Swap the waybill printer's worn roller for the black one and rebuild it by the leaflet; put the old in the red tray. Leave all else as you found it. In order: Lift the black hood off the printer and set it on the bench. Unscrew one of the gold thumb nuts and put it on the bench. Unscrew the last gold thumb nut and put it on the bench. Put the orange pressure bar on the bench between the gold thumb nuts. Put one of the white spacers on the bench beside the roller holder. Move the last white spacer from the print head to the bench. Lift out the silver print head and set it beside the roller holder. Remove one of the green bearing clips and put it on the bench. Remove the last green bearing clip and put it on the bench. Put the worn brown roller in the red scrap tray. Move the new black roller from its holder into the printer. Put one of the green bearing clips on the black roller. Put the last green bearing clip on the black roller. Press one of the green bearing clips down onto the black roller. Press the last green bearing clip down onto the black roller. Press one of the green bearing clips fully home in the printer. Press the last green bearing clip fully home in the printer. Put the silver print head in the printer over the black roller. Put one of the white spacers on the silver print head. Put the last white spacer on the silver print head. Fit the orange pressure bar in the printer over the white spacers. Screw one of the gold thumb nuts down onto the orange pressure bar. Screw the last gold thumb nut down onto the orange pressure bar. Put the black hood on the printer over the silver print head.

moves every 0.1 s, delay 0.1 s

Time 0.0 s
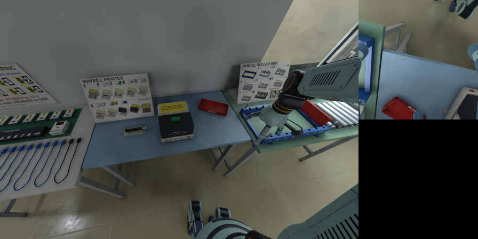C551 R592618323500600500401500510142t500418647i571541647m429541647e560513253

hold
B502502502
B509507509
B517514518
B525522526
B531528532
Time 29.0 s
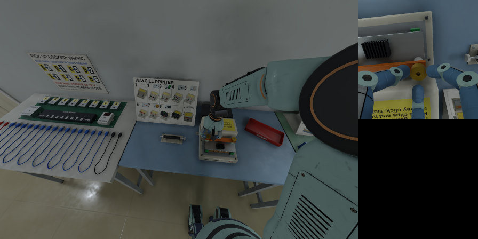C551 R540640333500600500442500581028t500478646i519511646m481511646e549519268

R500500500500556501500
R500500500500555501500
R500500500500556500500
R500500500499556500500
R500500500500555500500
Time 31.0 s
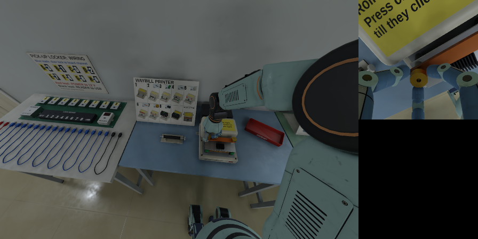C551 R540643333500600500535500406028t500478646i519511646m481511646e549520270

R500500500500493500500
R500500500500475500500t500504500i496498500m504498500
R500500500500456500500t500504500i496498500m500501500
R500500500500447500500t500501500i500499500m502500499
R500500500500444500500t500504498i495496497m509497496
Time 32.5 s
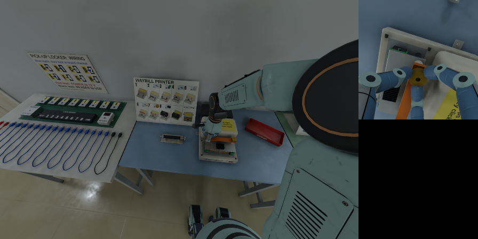C551 R540643333500600500513500599020t500482646i515508646m483507646e549520270

R500499501500445500500
R500499501500444500500
R500499502500444500500
R500499502500445500500
R500499501501445500500
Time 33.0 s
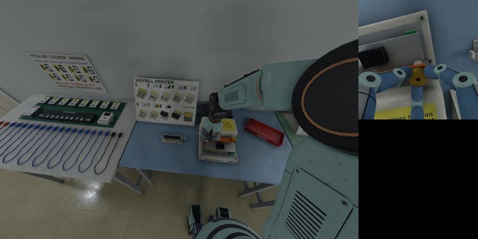C551 R540643333500600500421500561020t500482646i516508646m484508646e549520270

R500499501501445500500
R500499501500445500500
R500499501500445500500
R500499501500445500500
R500499501500445500500
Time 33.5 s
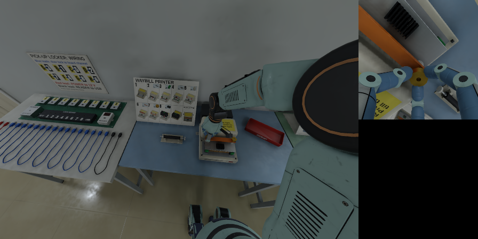C551 R540643333500600500407500463020t500483646i516508646m484508646e549520270

R500499501500445500500
R500499501500444500500i486494493m513494494
R500499501501444500500
R500499501501449500500
R500500500500468500500
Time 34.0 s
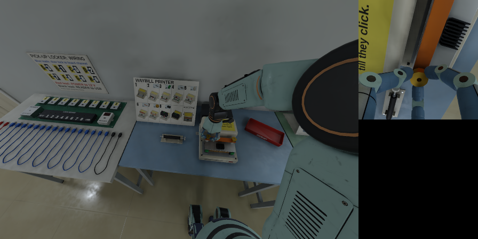C551 R540643333500600500482500402020t500484645i516509646m484509647e549520270

hold
Rt500507497i488493494m512495494
Rt500505498i491494495m510496495
Rt500504499i493496497m508497497
R500499500500501500500t500502499i497499499m503499499
R500498500500507500500t500499500i501501500m499500500
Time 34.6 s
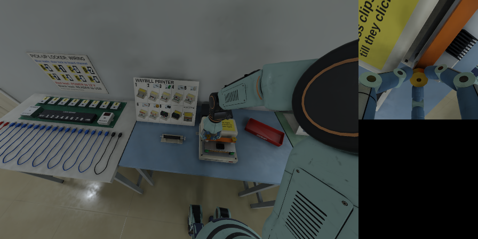C551 R540643333500600500491500400021t500483646i516509646m483509647e549520270

R500496500500527500500t500498500i502502500m498501500
R500494500500548500500
R500494500500557500500
R500495500500559500500
R500497500500560500500t500499500m499501500
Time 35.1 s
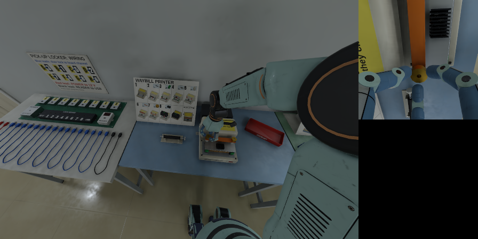C551 R540640333500600500421500438025t500481646i518511646m481510647e549519268

R500499500500560500500t500498500i501500500
R500500500500560500500m500501500
R500501500500559500500t500498500
R500500500500559500500
R500500501500559500500
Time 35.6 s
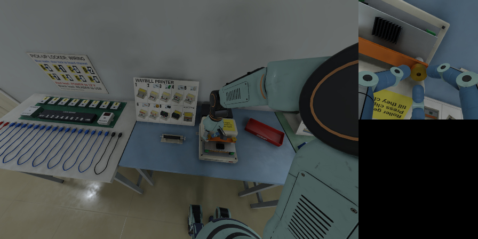C551 R540640333500600500410500544028t500478646i519511647m481511647e549519268

R500500501500560501500
R500500500500559501500
R500500500499559500500
R500500500499560500500
R500500500500559500500
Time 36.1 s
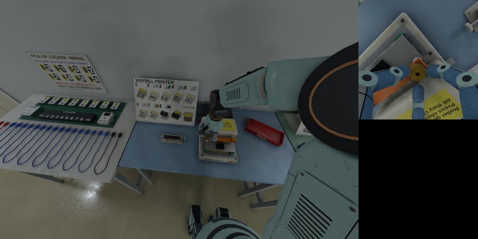C551 R540640333500600500501500600028t500478646i519511647m481511647e549519268

R500500499500559500500
R500500499500559500500
R500500500500560500500
R500500500500559500500
R500500500500559500500
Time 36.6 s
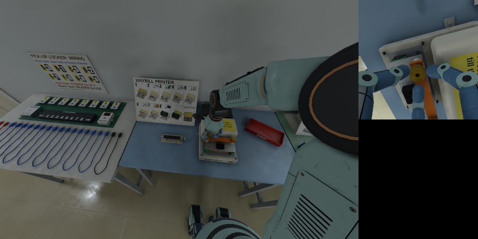C551 R540640333500600500590500543028t500478646i519511647m481511647e549519268

R500500500500559500500
R500501500500559500500
R500503500500559500500
R500505500500560500500
R500506500500560500500
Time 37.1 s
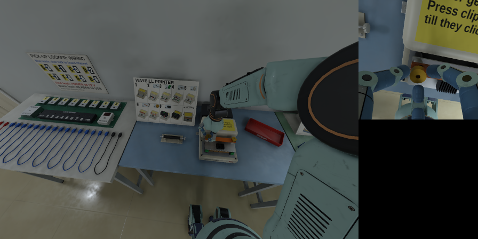C551 R540641333499600500579500438028t500478646i519511647m481511647e549519269

R500506500500556500500
R500504500500535500500
hold
hold
hold
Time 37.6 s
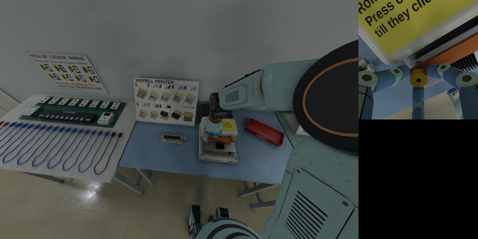C551 R540643333499600500536501407028t500478646i519511647m481511647e549520270

R500500500500498500500t500504500i496497500m505497500
R500500500500493500500
R500500500500473500500t500504500i496497500m505497499
R500500500500452500500t500504500i499500500m501500499
R500500501500443500500t500502499i496498498m507498497
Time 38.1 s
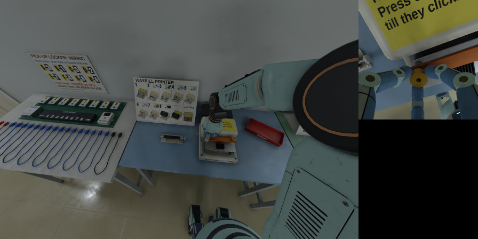C551 R540643333499600500569501428022t500481647i516510647m482509647e549520270

R500500500500441500500t500506497i491494495m512496495
R501500500500441500500t500509495i486491492m518492491
R501499500501440500500
R501499501501441500500t500510495m517494492
R500499501500441500500i488493493m517495492
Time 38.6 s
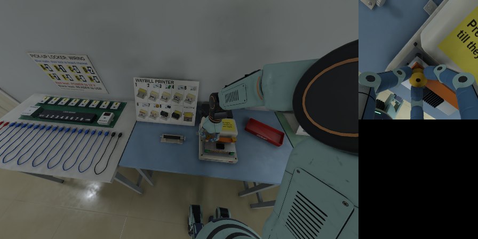C551 R540643333500600500595500530019t500482646i515508646m483507647e549520270

R500499501500441500500
R501499501500440500500m517496492
R501499501500440500500
R500499502500440500500
R500499502501441500500
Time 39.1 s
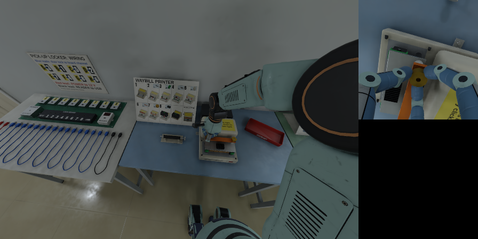C551 R540643333500600500515500599019t500482646i516508646m484507647e549520270

R500499502501441500500
R500499501500440500500
R500499501500440500500
R500499502500441500500
R500499501500441500500i486493493m515496493
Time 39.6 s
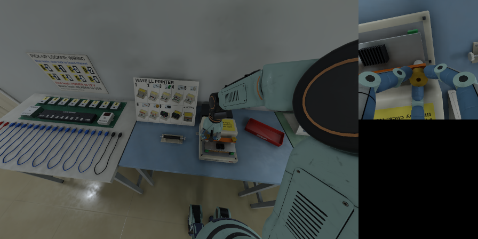C551 R540643333500600500418500557019t500482646i516508646m485508646e549520270

R500499501500441500500
R500499501500440500500
R499499501500441500500
R499499501501441500500
R500499500501441500500
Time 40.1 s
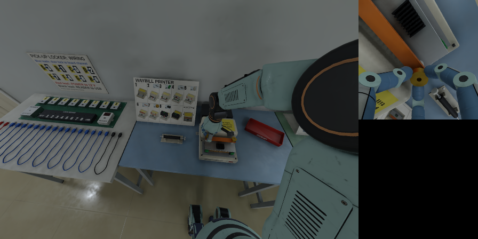C551 R540643333500600500413500451019t500483645i517508646m485509646e549520270

R500499500500441500500
R500499500500440500500
R500499500500445500500
R500499500500465500500
Ri485492492m515494493
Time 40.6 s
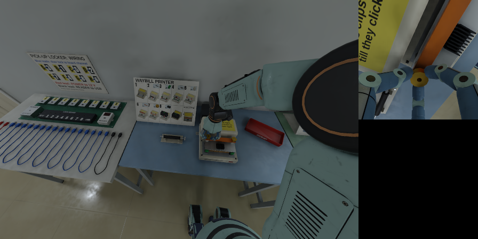C551 R540643333500600500491500400019t500483645i516509646m485509647e549520270

Rt500507497i487494493m513496494
R501499500500500500500t500505498i489495495m511497496
Rm511497495
hold
Rt500504498i492496496m509497496
R500499500500502500500t500501499i497498499m503499499
R500498500500507500500t500499500i501501500m499501500
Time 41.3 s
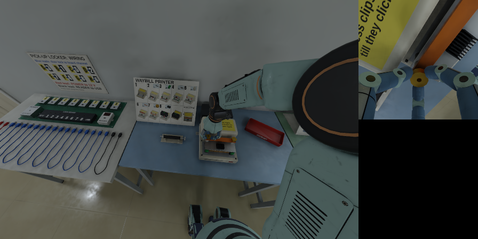C551 R540643333500600500491500400021t500482646i516509646m484509647e549520270

R500496500500527500500t500497500i502501500m498501500
R500494500500548500500t500498500m498501500
R500494500500558500500
R500495500500559500500t500501500
R500497500500559500500t500500501i500501500m499501500
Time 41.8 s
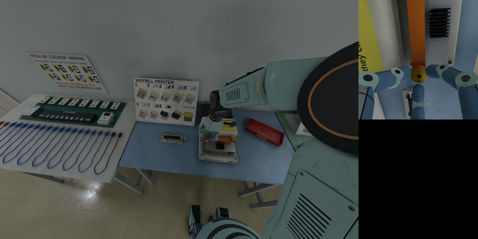C551 R540640333500600500421500439025t500480646i518510647m482511647e550519268

R500499500500559500500t500499500
R500500500500560500500t500498500m499500499
R500501500499560500500i501500500m500500499
R500501500499560500500t500499501
R500500500500559500500
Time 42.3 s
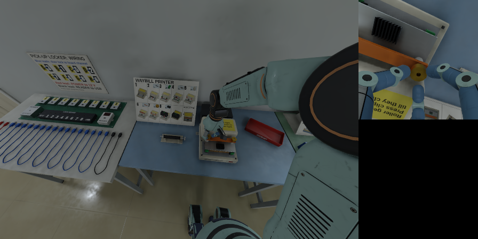C551 R540640333500600500410500545027t500478646i519511647m481511646e549519268

R500500500500560500500
R500500500500559500500
R500500500500559500500
R500500500500559500500
R500500500500560500500
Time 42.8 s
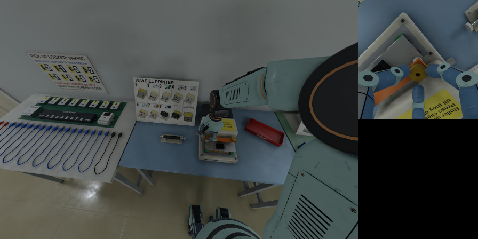C551 R540640333500600500501500600028t500478647i519511647m481511646e549519268

R500500500500559500500
R500500500500559500500
R500500500500559500500
R500500500500560500500
R500500500500560500500
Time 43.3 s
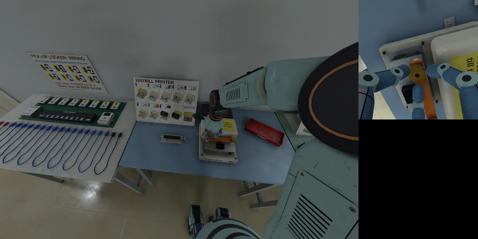C551 R540640333500600500590500543028t500478647i519511647m481511646e549519268

R500500500500560500500
R500500500500560500500
R500503500500559500500
R500505500500559500500
R500506500500559500500
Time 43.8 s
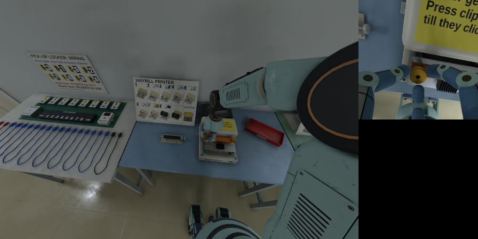C551 R540641333499600500578500437028t500478647i519511647m481511646e549520269

R500506500500555500500
R500504500500535500500
hold
hold
hold
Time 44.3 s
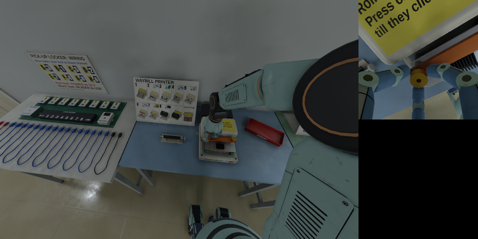C551 R540643333499600500536500407028t500478647i519511647m481511646e549520270

R500500500500498500500t500506500i496498500m504497500
R500500500500493500500
R500500500500473500500t500506500i495498500
R500500500500452500500t500502499i499499499m502499499
R500500500500443500500t500505497i494496497m508497496
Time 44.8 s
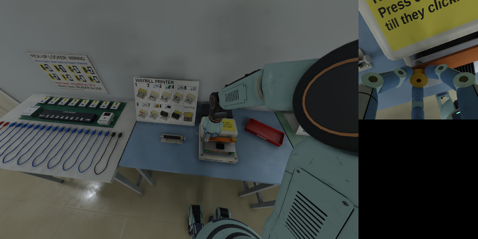C551 R540643333499600500569500427022t500483648i516510647m482509647e549520270

R500500500500441500500t500509495i490493494m513495493
R501500500501441500500t500512494i487492493m516493492
R501499500501441500500
R501499500500441500500i488494494
R501499500500440500500
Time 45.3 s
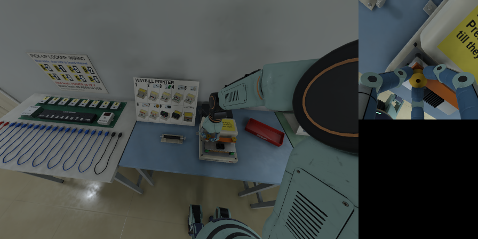C551 R540643333500600500596500530019t500483646i515508646m483508646e549520270

R501499501500440500500m515494493
R501499501500440500500
R501499501500441500500
R501499501501441500500
R501499502501441500500
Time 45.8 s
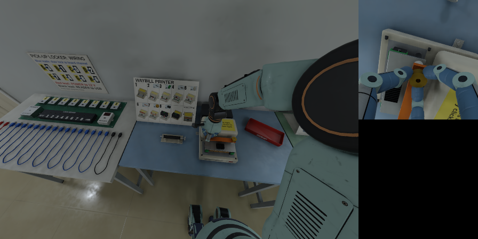C551 R540643332500600500515500599019t500483646i515507646m483508646e549520270

R501499502500441500500
R501499502500441500500
R501499502500441500500
R501499502501440500500
R500499502501440500500i487496494m513493494
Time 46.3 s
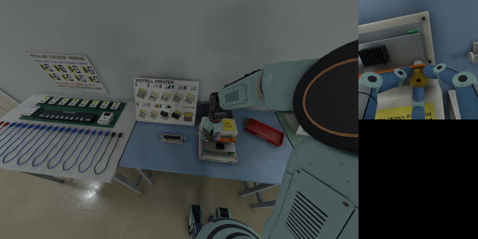C551 R540643333500600500418500557019t500483646i516507646m485509646e549520270

R500499502500441500500
R500500502500441500500
R499500502500440500500i485496493m513492493
R499500501501441500500
R499499501501441500500
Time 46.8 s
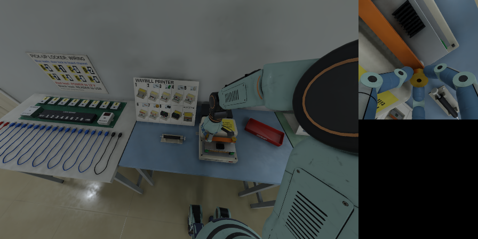C551 R540643333500600500413500451019t500484646i516508646m484510646e549520270

R499499501500441500500
R499500501500440500500
R500500500500445500500
R500497500500465500500m513491493
R500494500
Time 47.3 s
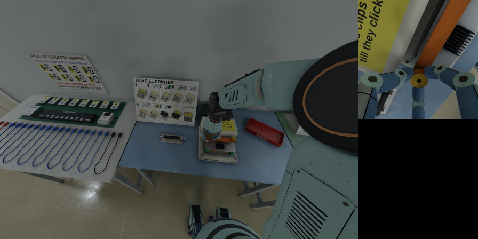C551 R540642333500600500490500400019t500484646i515509646m484510646e549520269

R500492500t500508497i488497495m511492494
R500491500t500507497i491498496m510494495
R500493500
Ri492496496m512494494
hold
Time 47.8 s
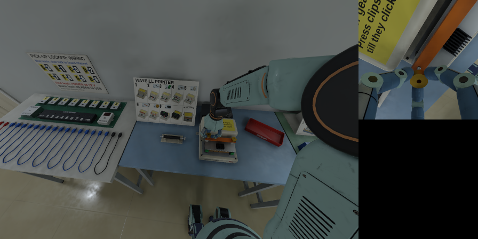C551 R540638333500600500491500400020t500484646i515510646m482509647e550519267

hold
R500499500t500506497m511494495
R501496500500502500500i492497497
R508488499500513500500t500506498m510495495
R517482497500527500500i493497497
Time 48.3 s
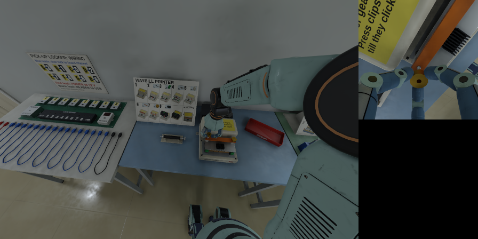C551 R542636333500600500483500401020t500484646i515509646m483509647e550518266

R527485495500540500500i492497497m511494495
R533492495500549500500t500507497i491496496m512494494
R535496495500552500500i490496495m513493493
R534499495499552500500t500508496i489495495
R534502495499553500500m512493494
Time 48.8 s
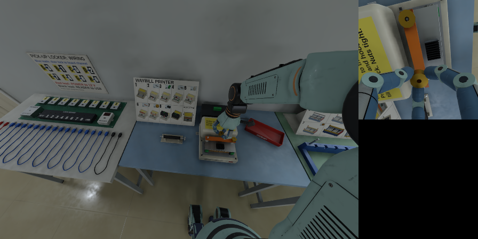C551 R559632330499600500413499451019t500484646i515509646m483510646e555515261

R534504495500552499500
R534506495500552499500
R534507495499553499500
R534510495499553500500
R535512495500553500500
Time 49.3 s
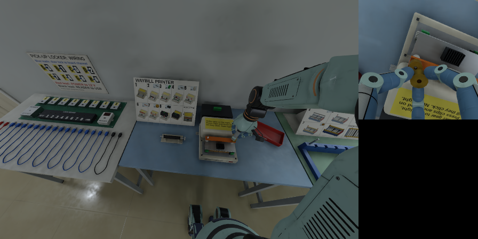C551 R577635327499600500412499547019t500484646i515509646m483510646e560517263

R535515495500552499500
R535520495500553499500
R534527496500552499500
R533534496500549500500
R524543496500538500500
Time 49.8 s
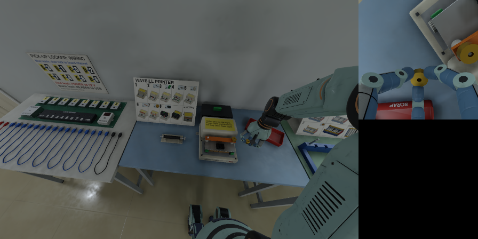C551 R596648324499600500489500599019t500485646i515509646m483510646e569522271

R514547498500524499500
R505544499500512499500
R501536500t499507497i490497496m513494494
R500525500
R499516500
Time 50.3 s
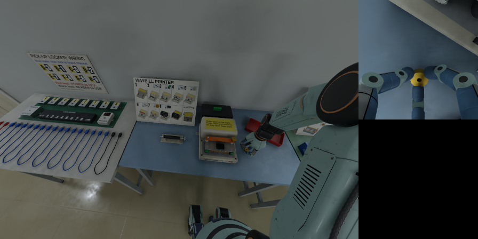C551 R600669323500600500513500599019t500485646i515509646m483510646e576533283

R499507500
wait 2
R500501500t499505498i492498497m510495496
R500500501t500502499i497499499m503498499
R500499501t500499500i501501500m499501500
R500497502t500497500i503502500m497502500
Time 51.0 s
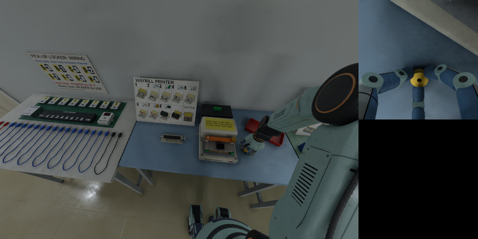C551 R600670324500600500512500599020t500484646i516509646m482510647e577534283

R500491501t500497500i503502500
R499483500
R499475500t500497500
R499471500500503500500t500497500m501499500
R496469501500517500500
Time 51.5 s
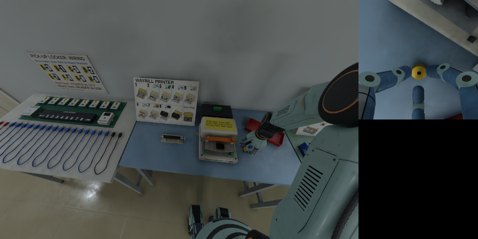C551 R600662324500600501513499599027t500480646i519511646m480512647e574528278

R491469501499533500500
R487473502499543500500
R486479503500547500500
R486482503500549501500
R486484502500549501500i501500500
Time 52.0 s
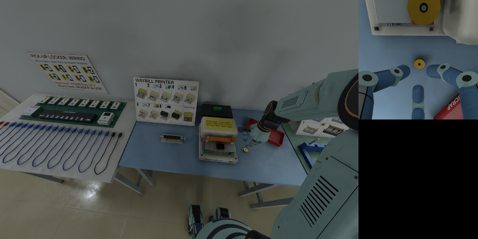C551 R594648325500600500573500568028t500478646i519511646m481511647e567522270

R486485502500548500500
R485486502500548500500
R485487503500550500500
R486488502500549501500
R486488502500549501500
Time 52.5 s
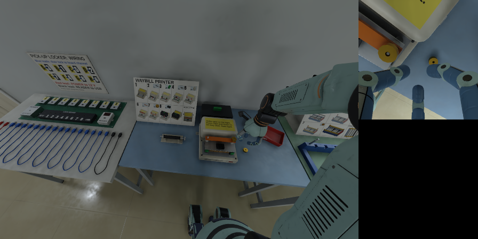C551 R586640327500600500598500482028t500478646i520511646m481511647e563518265

R486489502500549500500
R485490503499549500500
R486492503500549500500
R486494503500548500500
R486497502500545501500
